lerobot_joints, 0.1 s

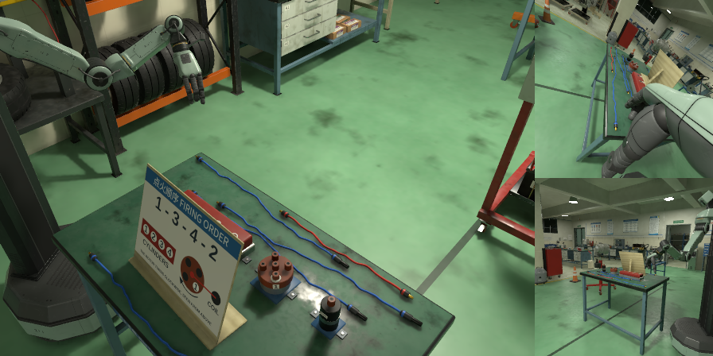R joints -44 41 74 -44 -114 84, 623 337 1024, 7 -1 -100, 54 -84 5, 105, tips 19 -13 148, 24 125 149, 5 98 146, -16 106 146. Torso joints 704. Base. Camera 1251 -1154 1920, -18 75 -64, 98 22 -1
{"j1.pos": -44.3, "j2.pos": 40.9, "j3.pos": 74.0, "j4.pos": -44.0, "j5.pos": -113.9, "j6.pos": 83.5, "grip.pos": 91, "thumb_x.pos": 19.4, "thumb_y.pos": -12.9, "thumb_z.pos": 147.5, "index_x.pos": 24.5, "index_y.pos": 125.0, "index_z.pos": 148.9, "middle_x.pos": 5.4, "middle_y.pos": 97.6, "middle_z.pos": 145.6, "ring_x.pos": -16.4, "ring_y.pos": 105.8, "ring_z.pos": 145.9, "t1.pos": 704.2, "forward.pos": 0.0, "left.pos": 0.0, "turn_left.pos": 0.0}

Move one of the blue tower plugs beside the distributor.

{"j1.pos": -44.3, "j2.pos": 41.0, "j3.pos": 74.0, "j4.pos": -44.0, "j5.pos": -113.8, "j6.pos": 83.6, "grip.pos": 70, "thumb_x.pos": 19.3, "thumb_y.pos": -12.8, "thumb_z.pos": 147.6, "index_x.pos": 19.6, "index_y.pos": 125.1, "index_z.pos": 148.1, "middle_x.pos": 7.4, "middle_y.pos": 52.6, "middle_z.pos": 95.6, "ring_x.pos": -13.4, "ring_y.pos": 47.8, "ring_z.pos": 83.9, "t1.pos": 704.2, "forward.pos": 0.0, "left.pos": 0.0, "turn_left.pos": 0.0}
